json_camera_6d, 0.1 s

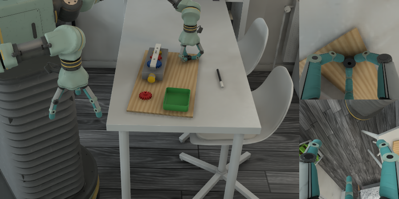R -230 21 1340, -1 81 59, 83 -33 46, 142, tips 0 -82 147, 71 41 147, -71 41 147. L 178 -188 1977, 0 81 59, 99 9 -12, 27, tips 0 22 132, 18 -11 132, -18 -11 132. Camera 1030, 1 -81 -59
{"right": {"position": [-0.230, 0.021, 1.340], "rotation": [-0.560, -0.496, 0.664, 0.829, -0.326, 0.455], "gripper": 0.142, "thumb": [0.000, -0.082, 0.147], "index": [0.071, 0.041, 0.147], "middle": [-0.071, 0.041, 0.147]}, "left": {"position": [0.178, -0.188, 1.977], "rotation": [0.147, -0.584, 0.798, 0.989, 0.089, -0.116], "gripper": 0.027, "thumb": [0.000, 0.022, 0.132], "index": [0.018, -0.011, 0.132], "middle": [-0.018, -0.011, 0.132]}}

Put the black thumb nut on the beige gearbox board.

{"right": {"position": [-0.230, 0.021, 1.340], "rotation": [-0.559, -0.496, 0.665, 0.829, -0.325, 0.455], "gripper": 0.142, "thumb": [0.000, -0.082, 0.147], "index": [0.071, 0.041, 0.147], "middle": [-0.071, 0.041, 0.147]}, "left": {"position": [0.178, -0.188, 1.977], "rotation": [0.146, -0.584, 0.798, 0.989, 0.089, -0.116], "gripper": 0.035, "thumb": [0.000, 0.027, 0.132], "index": [0.023, -0.014, 0.132], "middle": [-0.024, -0.014, 0.132]}}
